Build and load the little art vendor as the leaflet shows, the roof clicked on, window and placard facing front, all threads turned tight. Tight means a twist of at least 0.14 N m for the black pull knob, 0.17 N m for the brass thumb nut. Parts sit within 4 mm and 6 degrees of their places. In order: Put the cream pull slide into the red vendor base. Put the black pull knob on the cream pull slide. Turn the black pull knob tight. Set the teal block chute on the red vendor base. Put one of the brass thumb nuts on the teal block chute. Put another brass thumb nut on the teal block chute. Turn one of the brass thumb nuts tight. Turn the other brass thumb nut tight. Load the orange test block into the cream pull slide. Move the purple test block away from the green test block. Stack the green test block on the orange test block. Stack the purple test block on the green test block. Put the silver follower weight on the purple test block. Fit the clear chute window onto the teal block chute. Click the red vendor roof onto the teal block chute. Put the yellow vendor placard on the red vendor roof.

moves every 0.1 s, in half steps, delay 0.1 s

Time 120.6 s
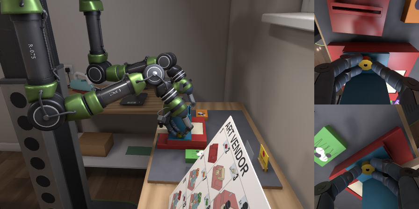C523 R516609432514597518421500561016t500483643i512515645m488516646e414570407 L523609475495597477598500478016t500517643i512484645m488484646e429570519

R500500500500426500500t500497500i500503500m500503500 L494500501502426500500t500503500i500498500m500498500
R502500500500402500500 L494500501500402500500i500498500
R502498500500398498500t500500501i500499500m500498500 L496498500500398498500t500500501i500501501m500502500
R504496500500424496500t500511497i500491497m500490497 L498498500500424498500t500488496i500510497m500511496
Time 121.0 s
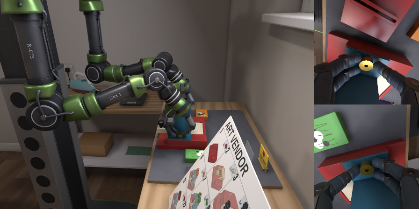C523 R517610432503598522401499516021t500480644i512518645m488518646e414570407 L523609475505597478596501527021t500520644i512483646m488483646e427570521

R502496500500464498500t500521492i500483494m500482494 L500498500500462498500t500478491i500518494m500519493
R498498500500522498500t500524488i500480492m500480492 L500498500500522500500t500478490i500517493m500519492
R494498499500572500500t500521490i500483493m500482492 L500498500500572500500t500482492i500515494m500517493
R492498501500602500500t500519491i500484494m500482493 L502498500500604500500t500484493i500514494m500515494
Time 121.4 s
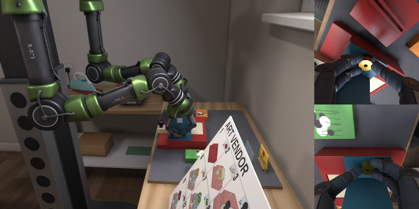C523 R517609432502598522400500509013t500484643i512514645m488515645e415570408 L523609475507597479594501534014t500516643i512486645m488485645e427570521

R494498501500608498500t500514494i500488496m500487495 L502496500498608498500t500488495i500510496m500511496
R496498502500578498500t500505498i500496499m500496499 L502496500498576498500t500496499i500503499m500504499
R498498500498534498500t500499500i500501500m500501500 L500496500498532498500t500501500i500499500m500499500
R500498500498474500500t500499500i500502500m500503500 L498498500500472498500t500502500i500498500m500498500
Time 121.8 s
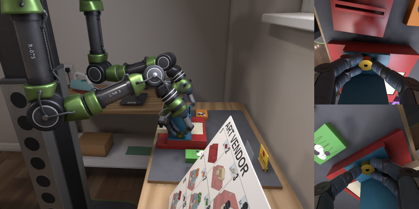C523 R516609432513597518420500559015t500483643i512515645m488515646e413570406 L523609475495597478598501480015t500517643i512485645m488485646e428570519

R500498500500428500500t500498500i500503500m500503500 L496498502500428500500t500502500i500498500m500498500
R502498500500400500500 L494498501500400500500
R502498500500398498500t500496502i500502501m500502501 L496498500500398498500t500504502i500498501
R504498500500424498500t500507498i500494498m500493498 L498498500500424498500t500493499i500506499m500507498
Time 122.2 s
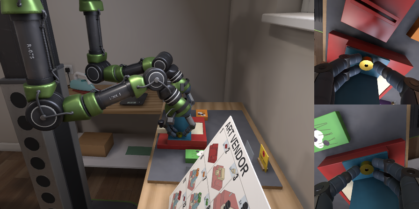C523 R517609432503598522401500516021t500480644i512518645m488518646e414570407 L523609475505597478596501527021t500521644i512483646m488482646e427570521

R500498500500464498500t500519493i500485495m500484495 L500500500500464498500t500482493i500515495m500516494
R498498500500522500500t500526487i500479491m500479491 L500500500500522500500t500474487i500521491m500521491
R494498499500572500500t500523489i500480492 L502498500500572500500t500479489i500518492m500519492
R494500499500604500500t500520491i500482493m500483493 L502498500500604500500t500481491i500517493m500518493
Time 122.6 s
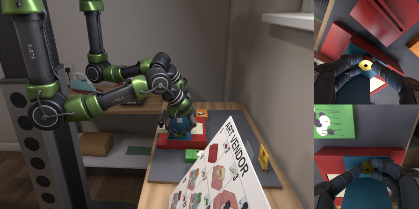C523 R517609432503598522401499516014t500484643i512515645m488514645e414570407 L523609475505597478596501527014t500517643i512486645m488485645e427570521

R494498499500608498500t500513495i500488496m500490496 L502498498498608498500t500486494i500512495m500513495
R496498500500578498500t500504499i500496499m500497499 L502498498498576498500t500495499i500504499m500505499
R496498500498532498500t500499500i500501500m500501500 L500496500498530498500t500501500i500499500m500499500
R498500500498474500500t500499500i500502500m500502500 L498498500500472498500t500502500i500498500m500498500
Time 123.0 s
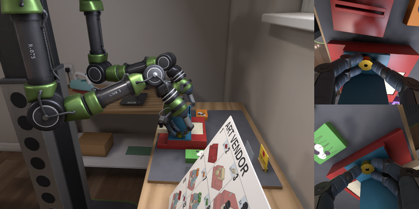C523 R517609432513597518420500559016t500483643i512516646m488515645e414570407 L523609475495597478598501480016t500517643i512485645m488484646e428570519

R500500500500428500500t500499500i500502500m500502500 L496500500500428498500t500502500i500498500m500498500
R502500498500402500500 L494500501500402498500
R504498498500398498500t500496502i500499501m500501501 L496498502500398498500t500500502i500498501m500498501
R504496500500424498500t500507499i500494499m500494499 L498496502500424498500i500498501
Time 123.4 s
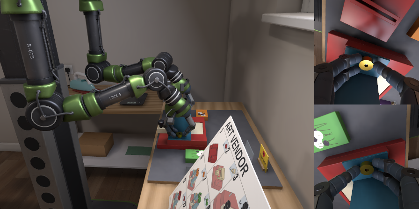C523 R516610432503598522401499516021t500480644i512518646m488517646e414570407 L523609475506597478596500527021t500520644i512483646m488482646e426570521

R502498500500464498500t500517494i500487496m500487496 L500498500500464500500t500494498i500505498m500506498
R498498500500522500500t500526487i500480491m500479491 L500500500500522500500t500482492i500516494m500517494
R494498499500572500500t500521489i500483492m500482492 L500500500500572500500t500476488i500521492m500522491
R492498499500602500500t500518492i500484494m500482493 L500498500500602500500t500479490i500519493m500518493
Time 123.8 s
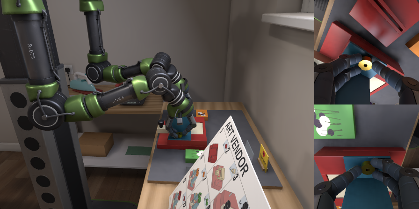C523 R517609432501598522400499509014t500484643i512515645m488516646e415570408 L523610475507597478594501534015t500517643i512484645m488485645e427570521

R494498499500608498500t500513495i500489496m500487495 L502496500500608498500t500485494i500514495m500512496
R496498500500578498500t500505499i500497499m500496499 L502496500500576498500t500495498i500504499m500503499
R498498500498534498500t500500499i500501500m500501500 L500496500498532498500t500501500i500498500m500498500
R500498500498474500500t500498500i500503500m500502500 L498498502498474498500t500502500i500497500m500497500
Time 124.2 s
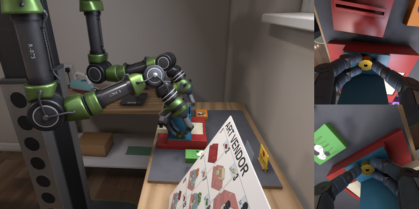C523 R516609432513597518420500560016t500483644i512515645m488516646e414570407 L523609475495597478598501480016t500517643i512484646m488485646e428570519

R500498500500428500500t500498500i500504500m500503500 L496498502500430500500t500502500m500497500
R502498500500400500500m500502500 L494500501500402500500
R502498500500396498500t500496502i500503501 L496498500500398498500t500504502i500501501m500498501
R504498500500424498500t500507498i500494499m500492498 L498498500500424498500t500493498i500506498m500506498
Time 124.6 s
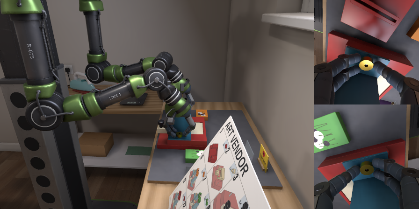C523 R516609432504598522403499523022t500480644i512518645m488519646e413570407 L523609475503597478598501519021t500520644i512482646m488482646e427570520

R502498500500464498500t500518493i500485496m500484495 L500498500500464498500t500482493i500515495m500515495
R498498500500524498500t500526487i500479491m500478491 L500498500500522500500t500473487i500521491m500522491
R494498499500572500500t500522489i500482492m500481492 L500498500500572500500t500478489i500518492m500519492
R492498501500604500500t500519491i500483493m500482493 L502498500500602500500t500480491i500517493m500518493
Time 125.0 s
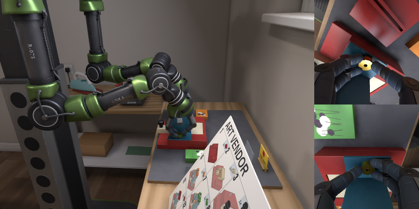C523 R517609432502598522400500509013t500485642i512514645m488515645e415570408 L523609475507597479594501534013t500516643i512486645m488486645e427570521

R494498501500608498500t500514495i500488496m500487496 L502498500498608498500t500485494i500512495m500512495
R496498502500578498500t500505498i500496499m500496499 L502498500498576498500t500495498i500504499m500504499
R498498500500532498500t500500499i500501500m500501500 L500498500498532498500t500501500i500499500m500499500
R500500500500474500500t500499500i500502500m500502500 L498498500500474498500t500502500i500498500m500498500
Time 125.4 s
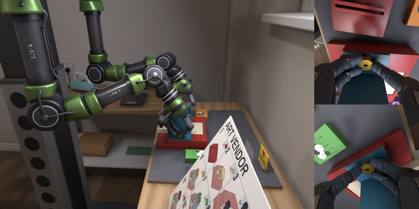C523 R516609432514597518420500560015t500483643i512515645m488515646e414570406 L523609475495597478598501479015t500517643i512485645m488485645e429570519

R500500500500428500500t500498500i500503500m500502500 L496498502500428500500t500502500i500498500m500498500
R502500500500402500500 L494498501500402500500
R502498500500398498500t500500501i500499500m500499500 L496498500500396498500t500500501i500500501m500501500
R502498500500424498500t500512497i500490498m500489497 L498498500500424498500t500488497i500509497m500510497
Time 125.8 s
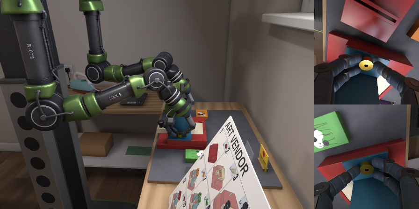C523 R517610432504597522403499523020t500480643i512517645m488517646e413570407 L523609475503597477598501519020t500520643i512483645m488483645e427570520

R500498500500464498500t500521492i500483494m500482494 L498498500500464498500t500478491i500517493m500518493
R498498500500522498500t500521490i500482493m500483493 L500498500500524500500t500476489i500519492m500520492
R496498500500572500500t500517493i500484494m500485495 L500498500500572500500
R494498499500604500500t500514494i500486495m500487495 L502498500500602500500t500481491i500516494m500517493
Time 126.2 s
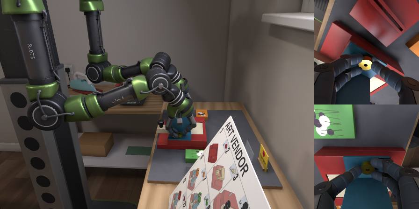C523 R517609432503597522401500516014t500484643i512515645m488514646e414570407 L523609475505597478596501527013t500516643i512486645m488486645e427570521

R494498499498608498500t500510497i500490497m500491497 L502498500500606498500t500486494i500511496m500512496
R496498500498578498500t500504499i500497499m500497499 L502498500498576498500t500495498i500504499m500504499
R498498500498534498500t500500499i500501500m500501500 L500498500498532498500t500501500i500499500m500499500
R500500500500474500500t500499499i500503500m500501500 L498500502500474498500t500502500i500498500m500498500
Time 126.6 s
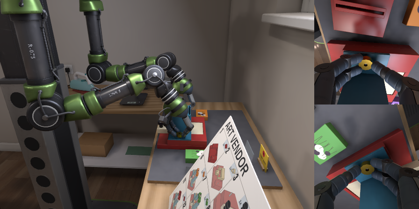C523 R516609432513598518419500559017t500482644i512515646m488516646e413570406 L523609475495597478598501480015t500517643i512485645m488485646e428570519

R502500502500428500500t500498499i500504500m500502499 L496500502500430500500t500502500i500498499m500498499
R502500500500400500500 L494500501500402500500
R504498500500398498500t500496502i500502501m500501501 L496498500500398498500t500500501i500501500m500501500
R504496500500424498500t500507499i500493499m500492499 L498498500500424498500t500488497i500509498m500510498
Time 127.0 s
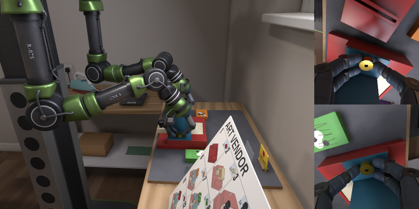C523 R516610432504598521403499523022t500480643i512519646m488518645e413570407 L523609475503597478598501519020t500520643i512483645m488483645e427570520

R502496500500464498500t500518494i500484495m500484495 L500498500500464498500t500478491i500517494m500518494
R498498500500524500500t500526488i500478491m500478491 L500498500500522500500t500475488i500519492m500520492
R496500500500572500500t500519491i500483493m500482492 L500498500500572500500t500477489i500519493m500520492
R494498499500602500500t500517493i500484494m500483493 L502498498500602500500t500480491i500517494m500518493
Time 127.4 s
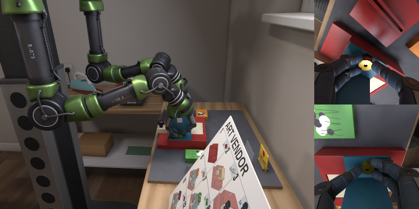C523 R517610432503598522401499516013t500484643i512514645m488514646e414570407 L523609475505597478596501527014t500517643i512485645m488485645e427570521

R494498499500608498500t500515494i500487495m500485494 L502498498498608498500t500483493i500514495m500514495
R496498500500580496500t500513495i500489496m500487495 L502498498498578498500
Rt500512496i500492498m500488496 L502498500498542496500t500485494i500514495m500510496
Rt500510496i500493498m500489496 Lt500488495i500513495m500509496
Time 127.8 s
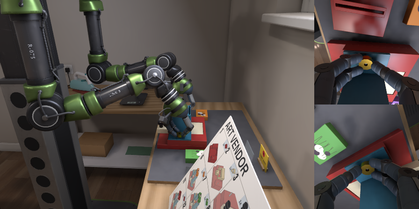C523 R516609432514597518419500559013t500484643i512513645m488515646e413570406 L523609475495597478598501480013t500516643i512484646m488487645e428570519

Rt500509497i500494498 Lt500490496i500512495m500508497
Rt500508497i500496498m500490496 Lt500491497i500512496m500507498
Rt500505498i500497499m500493497 Lt500494498i500509497m500505498
Rt500502499i500499499m500497499 L500500502500498500500t500498499i500503499m500502499
R500498502500494502500t500499500i500501500m500501500 L498500502500490500500t500501500i500499500m500500499
R500500502500462502500t500498500i500502500m500502500 L498500504500460502500t500502500i500498500m500498500
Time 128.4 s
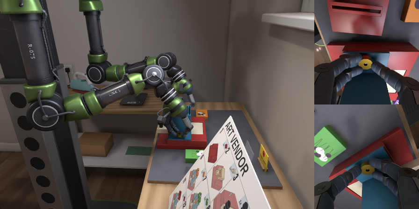C523 R516609432514597517421501561015t500483644i512513645m488516646e414570406 L523609475495597478597500477015t500517644i512483646m488486646e429570519

R502500502500426500500t500497500i500503500m500503500 L496500504500426502500t500503500i500497500m500497500
R502500502500400500500t500497500i500503500m500503500 L494500503500402500500
R504498502500398498500t500501501i500503501m500499500 L494500501500398498500t500499501i500503500m500501500
R504496500500424498500t500501501i500503501 L496498500500424498500t500488497i500512497m500511497
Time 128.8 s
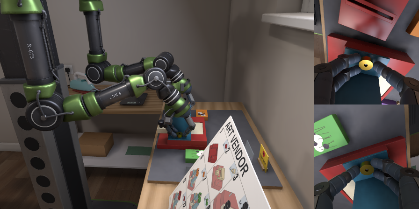C523 R516610432506598521405499531021t500480644i512516645m488519646e413570407 L523609475501597477599501512021t500520644i512481646m488483646e427570520

R502498500500464498500 L500498500500464498500t500478491i500520493m500519493
R498498500500524498500t500502499i500498499m500497499 L500498500500522500500t500482492i500515494m500517494
R494500499500572500500t500512495i500489496m500490496 L502498500500572500500t500487495i500510497m500513496
R492498501500604500500t500521490i500482493m500483493 L502498500500602500500t500489496i500508497m500511496
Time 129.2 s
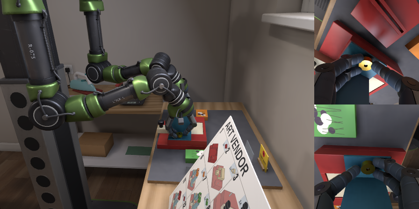C523 R517610432502598522400500509020t500481644i512518646m488517646e414570407 L523609475507597478594501534014t500516643i512486645m488485646e427570521

R494498499500608498500t500514495i500489497m500489496 L504498500500608498500t500492497i500506498m500508497
R496496500500576498500t500503499i500499500m500499500 L502498500498576498500t500497499i500502499m500503499
R498496500500532498500t500497501i500506501m500504501 L500498500498532498500t500500499i500500499m500499500
R502498502500474500500t500496501i500507501m500505501 L498500502500474498500t500502500i500499500m500498500
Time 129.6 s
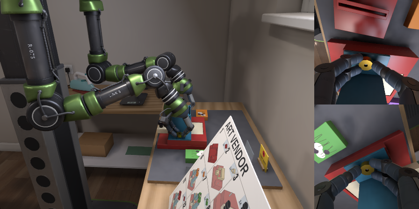C523 R516610432513597518419500559015t500482644i512513645m488516646e413570406 L523609475495597478598501481017t500518644i512484646m488484646e429570519

R502498502500430500500i500506501 L496500502500430500500t500502500i500499500m500497500
R502500502500402500500 L494500501500402500500t500502500i500498500
R502498500500398498500t500502501i500498501m500498500 L494498499500398498500t500503501m500500501
R502498498500424498500t500502500i500499500 L496498500500424496500t500492498i500507498m500509498
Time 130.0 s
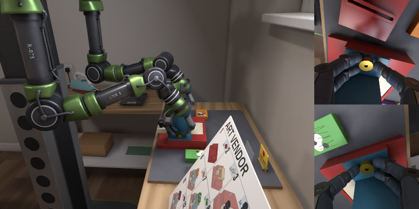C523 R516610432506598521405499531023t500479644i512519646m488519646e413570407 L523610475501597477599501512021t500520644i512483646m488481646e427570520

R502498498500464498500t500511497i500492498m500491498 L500498498500464498500t500481493i500516495m500517494
R498498500500522500500t500521491i500484494m500483494 L502498500500522500500t500474487i500521491m500522490
R496498500500572500500t500521491i500483494m500483494 L502498500500572500500t500478489i500517493m500519491
R494498499500602500500t500518492 L502498500500604500500t500481491i500516494m500517493
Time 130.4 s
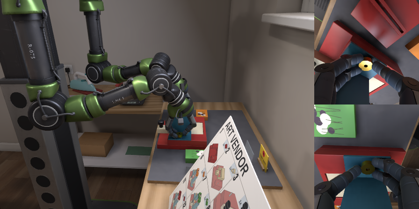C523 R517610432500597522400500504016t500483644i512517645m488516646e415570408 L523610475508597479592500539014t500517643i512486645m488485646e427570521

R494498499498608498500t500513495i500490497m500489496 L502496498500608498500t500487495i500511496m500512495
R496498502498578498500t500504499i500498500m500497499 L502496500498576498500t500496499i500504499m500503499
R498498502498534498500t500499500i500504501m500501500 L500498502498532498500t500501500i500500499m500498500
R500498502500474498500t500498500i500506501m500502500 L498500504498476498500t500502500i500500499m500496500
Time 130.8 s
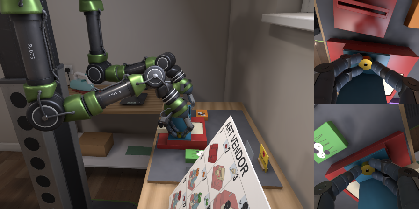C523 R516610432512598518418500557014t500483644i512512645m488516646e414570406 L523609474496597478599501483014t500516643i512484646m488487645e428570519

R502498504500430500500t500496500i500507501m500502500 L495500506500432500500t500503500i500500499m500496500
R502498502500402500500i500505500 L493500505500402500500
R504498502500398500500t500498501i500502501 L494498501500398498500t500501501i500501500m500501500
R504498500500424498500t500509498i500493499m500493498 L496498500500424498500t500489497i500509497m500511497
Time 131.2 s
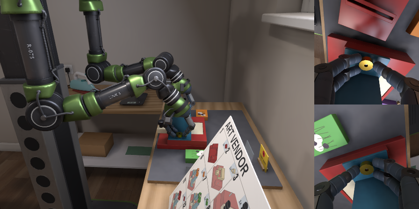C523 R516610432506598521405499531022t500479644i512519646m488518646e413570407 L523609475502597477599501512020t500520643i512483645m488483646e427570521

R502498498500464498500t500520492i500484495m500484494 L498498500500464498500t500478491i500517494m500519493
R498498498500524498500t500527486i500478491m500478491 L500498500500522500500t500476488i500519492m500521491
R494498497500572500500t500521489i500480492m500483493 L502498500500572500500t500477489m500521491
R492498497500604500500t500519491i500482493m500484494 L502498498500604500500t500480491i500514495m500519492
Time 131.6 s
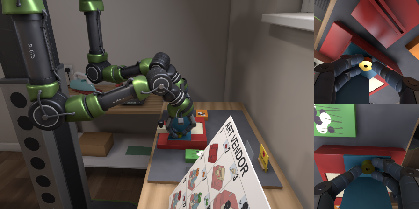C523 R517610433502597522400500509014t500484643i512517646m488514645e414570407 L523609475507597478594501534013t500517642i512487644m488485645e427570521

R492498497500608498500t500514495i500487496m500491497 L502498498500608498500t500488495i500508497m500513495
R494498499500578496500t500505498i500497499m500497499 L502498500500576498500t500496499i500504499m500503499
R498498502498534498500t500500499i500504501m500501500 L500502502498532498500t500502501i500501499m500496501
R502498502498478500500t500499500i500506501m500501500 L498504504500476500500t500504501i500501498m500494501
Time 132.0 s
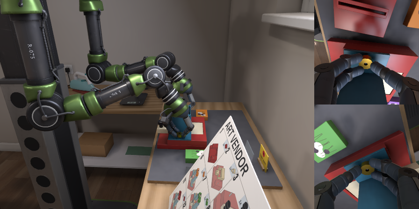C523 R516610432512597519417500556014t500483644i512513645m488515645e413570406 L523609475496597478599500483011t500515642i512484646m488489644e428570519

R502498502498432500500t500498500i500507501m500501500 L496504504500430500500i500501498m500494501
R502498500500404500500 L494504503500402500500t500503500
R502498500500398498500t500497502i500501501m500502501 L494502501500396498500t500506503i500497502m500495503
R502498500500424498500t500508498i500491498m500493498 L496500500500424498500t500495500i500504500m500505500
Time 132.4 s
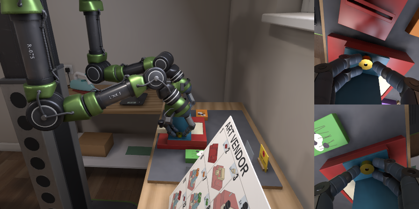C523 R517610432505598521403499524021t500480644i512520646m488516646e414570407 L523609475504597477598501519018t500519643i512484644m488484645e427570521

R500498500500464498500t500519492i500483494m500485494 L498500500500464498500t500483494i500513496m500515495
R498498500500524500500t500526487i500478491m500479491 L500500500500524500500t500474488i500520492m500521491
R496498498500572500500t500521490i500481492m500483493 L502498500500572500500t500482492i500514494m500516493
R494498497500604500500t500519492i500482494m500484494 L502498500500602500500t500487495i500511496m500514495
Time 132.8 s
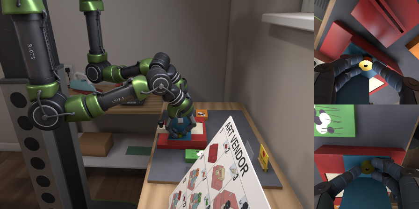C523 R517610433501598522400499509014t500484643i512516645m488514645e414570407 L523610475507597478594501533014t500517643i512485645m488485645e427570521

R494498497500608498500t500514494i500488495m500489496 L502498500500606498500t500491497i500508498m500510497
R496498500500578496500t500505498i500497499m500496499 L502498500500576498500t500497499i500503499m500502499
R500498502498532498500t500499500i500504501m500500499 L502498502500534498500t500501500i500500499m500497500
R502498502498474500500t500498500i500506501m500500499 L497500506500476498500t500502500i500500499m500495500
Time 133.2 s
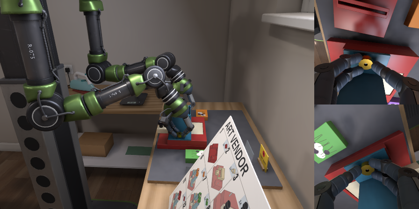C523 R516610432513597518419500559014t500483643i512513645m488516646e414570406 L523609474495597478598501481015t500517643i512483646m488488645e429570519

R502498504500430500500t500497500i500506501m500500499 L495500506500430500500t500503500i500500499m500495500
R502498502500402500500 L493500505500402500500
R502498500500398498500t500500501i500499500 L494498501500398498500t500505502i500500501m500497501
R502498498500424498500t500512497i500489497m500491498 L496498500500424498500t500494499i500505499m500506499
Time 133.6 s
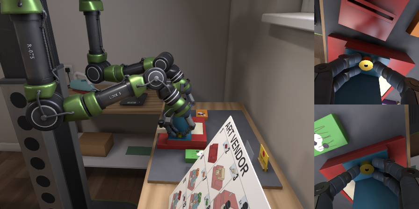C523 R517610432504598522403499523021t500480644i512518646m488516645e414570407 L523609475503597478598501520021t500520643i512482645m488482645e427570521

R502498498500464498500t500522491i500482493m500484494 L498498498500464498500t500483494i500514495m500515495
R498498500500522498500t500523489i500480492m500482493 L500500500500522500500t500501501i500500501m500500501
R496498500500572500500 L502498500500572500500t500498500i500502500m500503500
R494498499500604500500t500519492i500482493m500485494 L502498500500604500500t500487495i500510496m500511496
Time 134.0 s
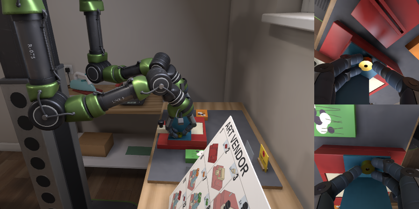C523 R517610432502597522400500508015t500484643i512516645m488514645e414570407 L523609475507597478594501534018t500519644i512484646m488484646e427570521

R494498497500610498500t500514494i500487495m500490496 L504498498500608498500i500512495
R496498500500578498500t500505498i500497499m500497499 L504498498498576498500t500496499i500502500m500503499
R498500502498534498500t500499500i500504501m500501500 L502498500498532498500t500503501i500497501m500497501
R500500502498476500500t500498500i500506501m500501500 L498498504498474498500t500505501i500497501m500495501
